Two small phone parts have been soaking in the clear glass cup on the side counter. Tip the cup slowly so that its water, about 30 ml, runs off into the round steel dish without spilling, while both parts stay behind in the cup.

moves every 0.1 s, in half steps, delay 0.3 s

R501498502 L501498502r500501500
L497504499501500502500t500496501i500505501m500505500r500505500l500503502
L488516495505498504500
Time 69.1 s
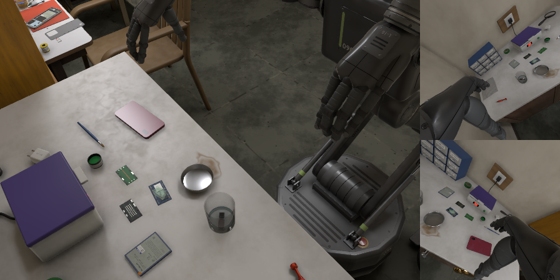C548 R460631442500600500419500442096t515488623i521606624m504606625r487607622l472604602e483623523 L546609362500600500581500558096t515512623i521394624m504394625r487393622l472396602e630600352

R503498501 L473538487509496509500i500505501m500505500r500505500l500503502
L456560478515496515500t500494501m500501500r500503500l500503501
L445576473519494519500t500485502i500507501m500503500
L441584470523494522500t500495501i500502500m500501500
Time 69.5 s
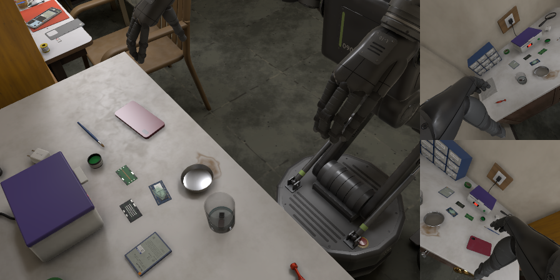C548 R460631442500600500419500442096t515488623i521606624m504606625r487607622l472604602e483623523 L543612361497600503581500559094t515508624i521400625m504399625r488398622l472399604e629603351

L440586473524492523500t500503500i500499500m500501500e503552480
L440586473527492524500e504554482
L440584477528492526500e505554484
L442582481529490528500t500501499e501554486
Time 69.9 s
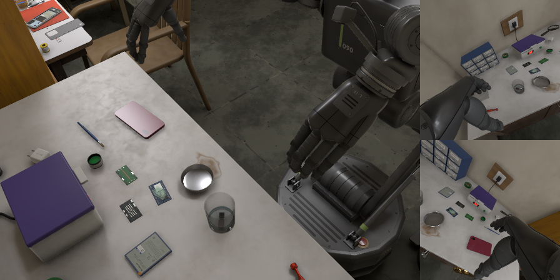C548 R460631441500600501419501442096t515488623i521606624m504606625r487607622l472604602e483623523 L530629355483597518578502563085t515501626i521403626m504400625r488400622l472401605e629614346

L446576484527490529500
L450572488529490528500
L454566491529490528500
L459560495528490526500
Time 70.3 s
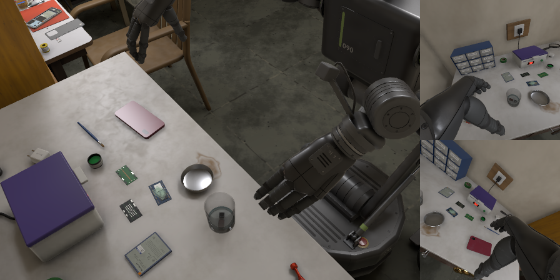C548 R460631442500600500419500442096t515488623i521606624m504606625r487607622l472604602e483623523 L517646351464587535573503568090t515505625i521400626m504400625r488400622l472401605e629624344

L465554498528492526500
L470548503528492526500
L476540506525492525500
L482530509521492523500e497526499
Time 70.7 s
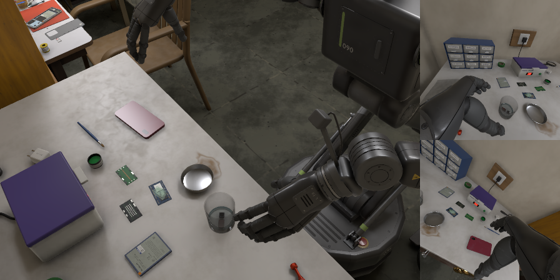C548 R460631442500600501419500442096t515488623i521606624m504606625r487607622l472604602e483623523 L507659350447570548568502573091t515506624i521400626m504400625r488400622l472401605e629634342

L489520508516494517500
L492510506510496510500
L496506505507498505500
hold
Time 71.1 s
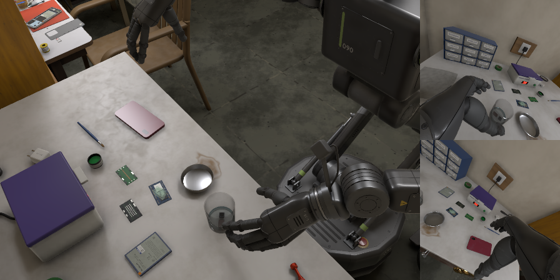C548 R460631442500600501419501442096t515488623i521606624m504606625r487607622l472604602e483623523 L503665351435553554564501576091t515506624i521400626m504400625r488400622l472401605e629640342

hold
hold
hold
hold
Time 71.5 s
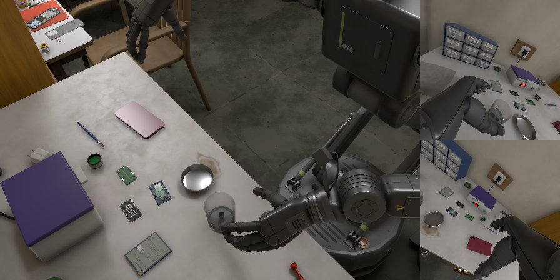C548 R460631442500600501419500442096t515488623i521606624m504606625r487607622l472604602e483623523 L502666352433550555564500577091t515506624i521400626m504400625r488400622l472401605e628641342

L504496503
L504494503
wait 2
L501498502
hold
L499500503
L495508507
L489518513
L479530520
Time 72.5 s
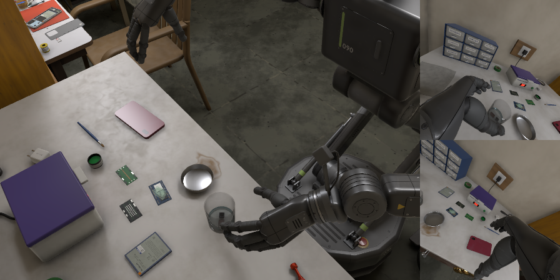C548 R460631442500600501419501442096t515488623i521606624m504606625r487607622l472604602e483623523 L502665352433550555564500577091t515506624i521400626m504400625r488400622l472401605e628641342

L472536524
L469540528
L469540528
L471534527
